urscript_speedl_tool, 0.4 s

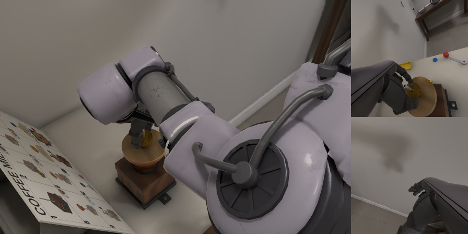R 562 285 1010, 0 100 0, -52 0 85, 96, tips 15 -12 123, 26 105 124, 5 106 125, -16 106 122, -40 102 103. L -63 520 469, -3 100 -1, -22 -1 -98, 21, tips 15 -22 124, 23 -70 125, 5 -45 63, -12 -43 56, -28 -40 51. Base. Camera 1455, 1 70 71, 100 -2 0

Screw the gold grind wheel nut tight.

speedl(in_tool([0.000, 0.000, 0.000, 0.00, 0.00, 0.00]), a=5) # right
rq_move(0) # right
set_thumb([0.000, 0.000, 0.000]) # right
set_index([0.000, 0.000, 0.000]) # right
set_middle([0.000, 0.000, 0.000]) # right
set_ring([0.000, 0.000, 0.000]) # right
set_little([0.000, 0.000, 0.000]) # right
speedl(in_tool([0.005, -0.008, -0.002, 0.02, 0.00, 1.87]), a=5) # left
rq_move(240) # left
set_thumb([0.000, 0.000, 0.000]) # left
set_index([0.000, 0.000, 0.000]) # left
set_middle([0.000, 0.000, 0.000]) # left
set_ring([0.000, 0.000, 0.000]) # left
set_little([0.000, 0.000, 0.000]) # left
set_base([0.000, 0.000, 0.000])
